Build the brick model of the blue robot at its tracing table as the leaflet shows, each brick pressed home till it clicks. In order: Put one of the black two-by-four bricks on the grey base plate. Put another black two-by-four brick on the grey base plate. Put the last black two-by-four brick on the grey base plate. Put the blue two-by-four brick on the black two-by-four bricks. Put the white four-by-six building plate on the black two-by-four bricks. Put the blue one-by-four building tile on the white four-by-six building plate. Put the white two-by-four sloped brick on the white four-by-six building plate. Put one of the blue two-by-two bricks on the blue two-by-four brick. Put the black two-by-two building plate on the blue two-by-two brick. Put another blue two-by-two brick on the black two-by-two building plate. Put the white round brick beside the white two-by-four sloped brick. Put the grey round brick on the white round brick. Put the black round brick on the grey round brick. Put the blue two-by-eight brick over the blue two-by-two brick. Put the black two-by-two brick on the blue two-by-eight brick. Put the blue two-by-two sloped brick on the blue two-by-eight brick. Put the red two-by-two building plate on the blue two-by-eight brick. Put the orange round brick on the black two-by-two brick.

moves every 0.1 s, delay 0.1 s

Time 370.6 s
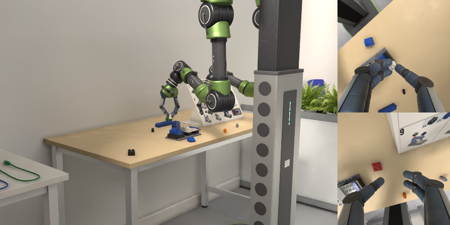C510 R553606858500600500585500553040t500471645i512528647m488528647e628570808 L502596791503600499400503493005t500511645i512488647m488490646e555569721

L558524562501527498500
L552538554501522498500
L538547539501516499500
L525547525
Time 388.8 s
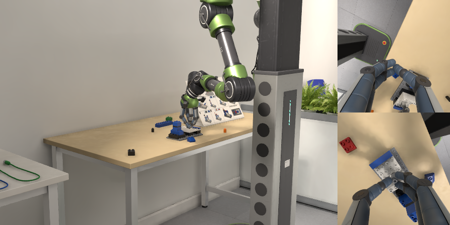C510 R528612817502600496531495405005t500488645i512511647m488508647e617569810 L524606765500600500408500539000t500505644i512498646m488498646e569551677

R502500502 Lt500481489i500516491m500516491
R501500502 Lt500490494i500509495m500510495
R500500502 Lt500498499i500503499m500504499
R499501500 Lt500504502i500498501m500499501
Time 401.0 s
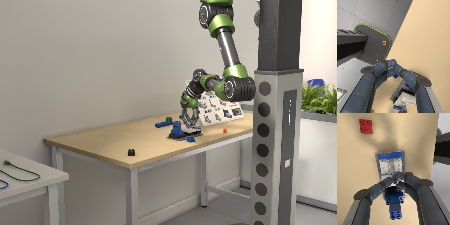C510 R528609817504600497573495432006t500489645i512512646m488512647e624570810 L524606765500600500408500539000t500506644i512497646m488497646e569551677

Rt500497500i500503500m500503500
R500500500t500496500i500504500m500504500
Rt500490500i500509500m500509500
Rt500483501i500518500m500519500
Rt500477501i500524500m500523500
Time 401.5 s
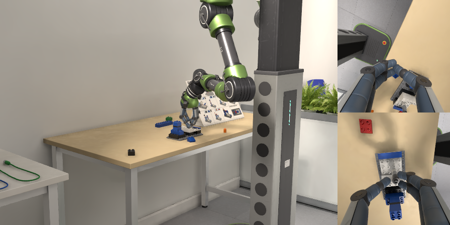C510 R528609817504600497573495432024t500479645i512521646m488521647e623570810 L524606765500600500408500539000t500506644i512497646m488497646e569551677

Rt500479500i500520500m500520500
hold
hold
hold
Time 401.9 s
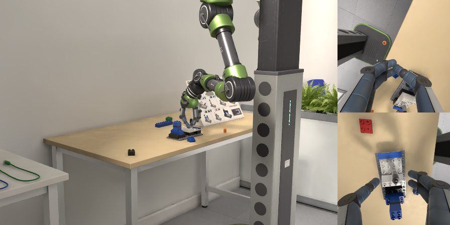C510 R528609817504600497573495432063t500460645i512539646m488539647e623570810 L524606765500600500408500539000t500506644i512497646m488497646e569551677

Rt500499500
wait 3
R501496500
R501491500
R499482503
R495472508500501501500
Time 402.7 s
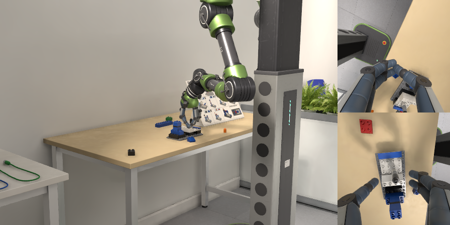C510 R528608817504600497573495432065t500458645i512540646m488540646e623570810 L524606765500600500408500539000t500506644i512497646m488497646e569551677

R486470522500502501500
R473476541501502501500
R462487557
R455499568501501501500
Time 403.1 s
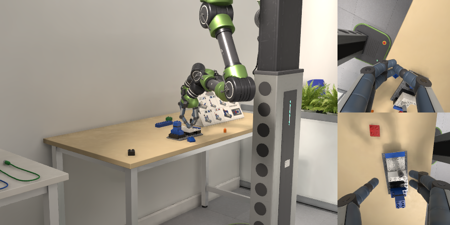C510 R523599825503600497572496430065t500458645i512540646m488540646e615569811 L524606765500600500408500539000t500506644i512497646m488497646e569551677

R453508572
R453514573502500502500
R453518573502499502500
R454520572502498502500
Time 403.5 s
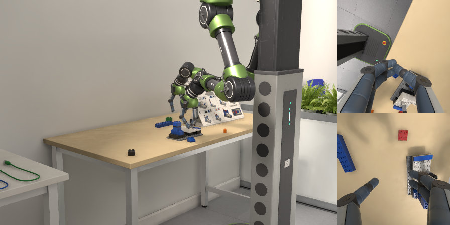C510 R509602846502600498571497430065t500458645i512540646m488540646e600566817 L524606765500600500408500539000t500506644i512497646m488497646e569551677

R455522571502496502500
R456524568502495502500
R462525559501495502500
R472525545501497502500
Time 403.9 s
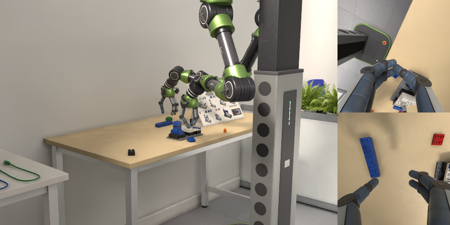C510 R495609868502600499574498433065t500458645i512540646m488540646e586559827 L524606765500600500408500539000t500506644i512497646m488497646e569551677

R483521528
R492514514
R497507505
hold
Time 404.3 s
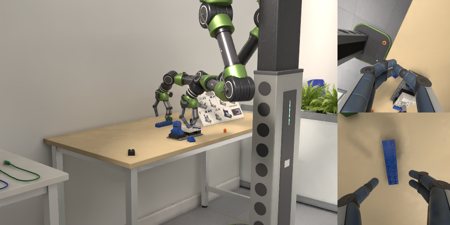C510 R489614877501600499575499434065t500458645i512540646m488540646e581556831 L524606765500600500408500539000t500506644i512497646m488497646e569551677

hold
hold
R500505500t500504500i500496500m500496500
R500512500t500505500i500495500m500495500
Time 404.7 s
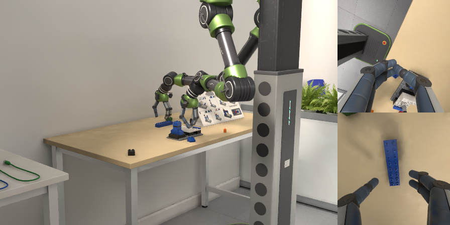C510 R489615878500600500575500434064t500459645i512540646m488540647e581556831 L524606765500600500408500539000t500506644i512497646m488497646e569551677

R500518500500499500500t500505500m500495500
R501522500t500505500i500495500m500495500
R501521500t500505500i500495500m500495500
R501519500t500505500i500495500m500495500
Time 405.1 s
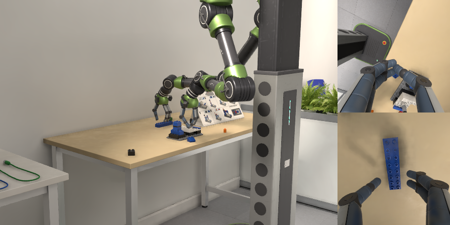C510 R489621878500600500576500435054t500464645i512535646m488535647e580555831 L524606765500600500408500539000t500506644i512497646m488497646e569551677

R501514499t500505500i500495500m500495500
R501509499t500505500i500495500m500495500
R501505499t500505500i500495500m500495500
Rt500505500i500495500m500495500
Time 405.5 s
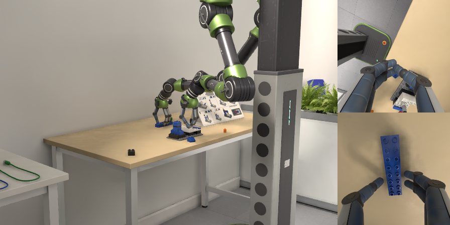C510 R489625878500600500576500435042t500470645i512529646m488529647e580555831 L524606765500600500408500539000t500506644i512497646m488497646e569551677

Rt500505500i500495500m500495500
Rt500505500i500496500m500495500
Rt500505500i500496500m500495500
Rt500505500i500496500m500495500
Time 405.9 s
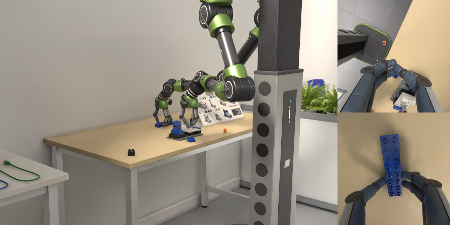C510 R489626878500600500576500435030t500477646i512523646m488523647e580555831 L524606765500600500408500539000t500506644i512497646m488497646e569551677

Rt500499500i500496500m500499500
Rt500505498i500497499m500496499
Rt500517493i500488496m500487495
Rt500528488i500481493m500480492
Rt500528487i500478492m500477491
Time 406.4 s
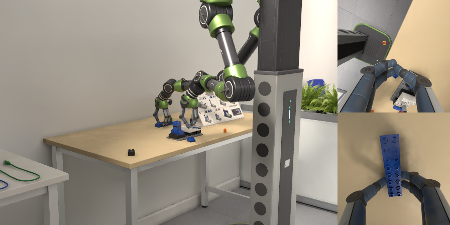C510 R489626878500600500576500435026t500479644i512522646m488522646e580555831 L524606765500600500408500539000t500506644i512497646m488497646e569551677

hold
R502497499
R503487496i500478491
R505475489
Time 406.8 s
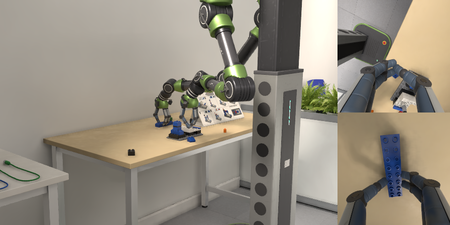C510 R489625877500600500576500435025t500480644i512522646m488522646e580555831 L524606765500600500408500539000t500506644i512497646m488497646e569551677

R511464472500502500500
R517458455500504500500
R523458439500505499500
R526460431499505499500
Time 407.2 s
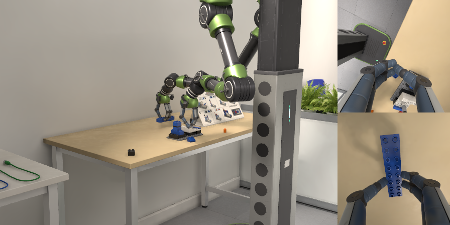C510 R492614867500600500574500433025t500480644i512522646m488522646e587560825 L524606765500600500408500539000t500506644i512497646m488497646e569551677

R528463426499504499500
R529466424499503499500
R529468423
R529470422499501498500
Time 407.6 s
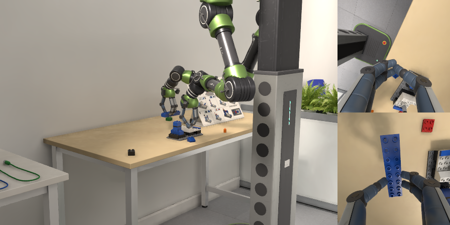C510 R499604847500600500572500430025t500480644i512522646m488522646e594564818 L524606765500600500408500539000t500506644i512497646m488497646e569551677

R530472421498500498500
R530476421
R530486422
R528496426
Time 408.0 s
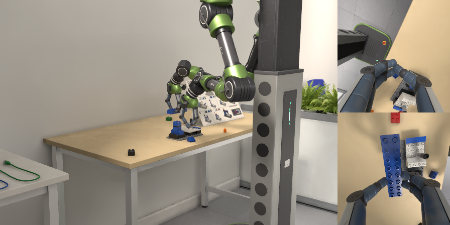C510 R508596823501600499572498430025t500480644i512522646m488522646e601566811 L524606765500600500408500539000t500506644i512497646m488497646e569551677

R523511442499499498500
R515520461499498499500
R509520480
R504513491
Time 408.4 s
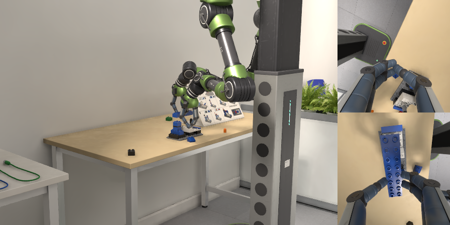C510 R514599805502600498572497431025t500480644i512522646m488522646e607568807 L524606765500600500408500539000t500506644i512497646m488497646e569551677

hold
hold
hold
hold
R501501500
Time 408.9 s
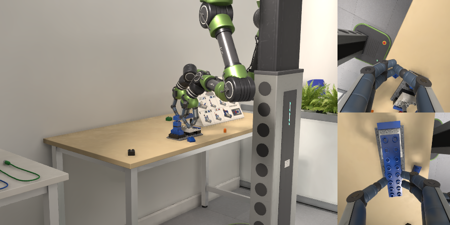C510 R514601804502600498573497432025t500480644i512522646m488522646e608568807 L524606765500600500408500539000t500506644i512497646m488497646e569551677

R501503501
R501505501
R500505501
R501507500
R501509500
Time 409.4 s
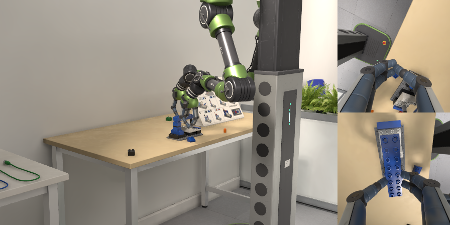C510 R514602804502600498573497432025t500480644i512522646m488522646e608568807 L524606765500600500408500539000t500506644i512497646m488497646e569551677

R502511500t500525489i500477491m500476491
R502514500
R502517500500500499500
R502517500
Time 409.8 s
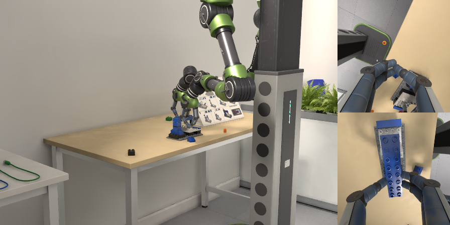C510 R514604804502600498573497431025t500480644i512522646m488522646e608568807 L524606765500600500408500539000t500506644i512497646m488497646e569551677

R502517500t500527488i500479493m500478492
R502516500
R502509501
R502502500
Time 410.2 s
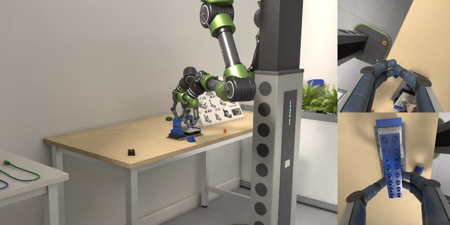C510 R514605804502600498573497432025t500480644i512522645m488522646e608568807 L524606765500600500408500539000t500506644i512497646m488497646e569551677

R502500500
hold
hold
hold
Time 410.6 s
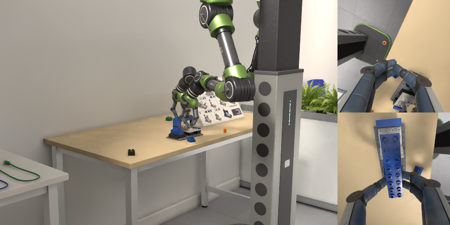C510 R514604804503600498573497432025t500480644i512522646m488522646e608568807 L524606765500600500408500539000t500506644i512497646m488497646e569551677

hold
R501500500t500514495i500489497m500488497
R501499500t500501500i500499500m500499500
Rt500499500i500501500m500501500
R501498500t500498500i500503500m500503500
R501494500t500497500i500503500m500503500
R502487501t500492500i500508500m500508500
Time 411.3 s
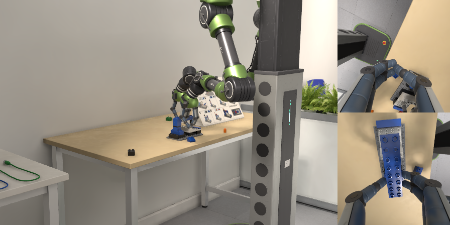C510 R514604804503600498573496432031t500477644i512525646m488524647e608568807 L524606765500600500408500539000t500506644i512497646m488497646e569551677

R504477504500501500500t500481501i500516500m500516500
R509469511500504500500t500484501
R519465526500511500500i500510500
R531467543500518501500t500496500
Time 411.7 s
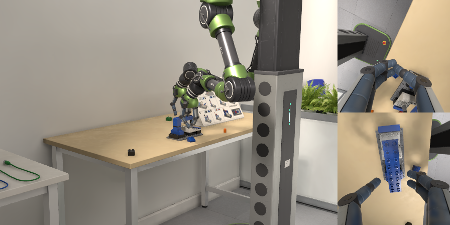C510 R515597806503600498571497430060t500461645i512538646m488538647e607568807 L524606765500600500408500539000t500506644i512497646m488497646e569551677

R541473556501524501500t500498500
R546480563501528501500
R548486565501530500500
R549490566501532500500
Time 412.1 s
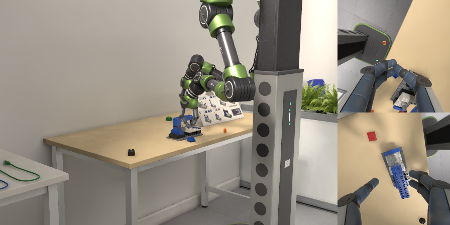C510 R527589822501600497552498415065t500458645i512540646m488541647e613569810 L524606765500600500408500539000t500506644i512497646m488497646e570551677

R549493566502533499500
R548494565502534499500
R546495563502534499500
R543496558502534500500
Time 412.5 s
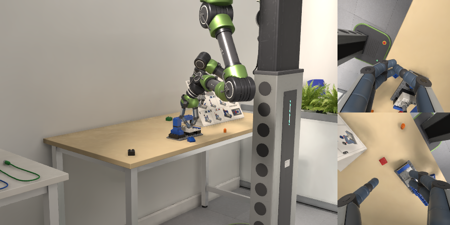C510 R543586844500600498516498401065t500458645i512540646m488541646e621570812 L524606765500600500408500539000t500506644i512497646m488497646e570551677

R536497548502529500500
R527499537502523500500
R517500523501515499500
R509500512
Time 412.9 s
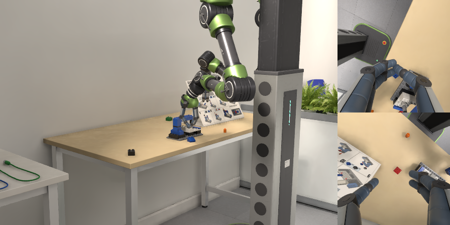C510 R552586856499600499491499400065t500458645i512540646m488541646e622570812 L524606765500600500408500539000t500506644i512497646m488497646e569551677

hold
hold
hold
hold
B500502501
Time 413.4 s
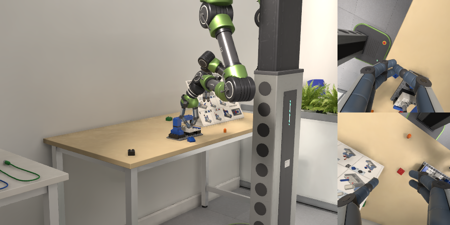C510 R554586858500600500486500401065t500458645i512540646m488541646e622570812 L524606765500600500408500539000t500506644i512497646m488497646e569551677

B499507503
B498514507
B497523511
B496531515
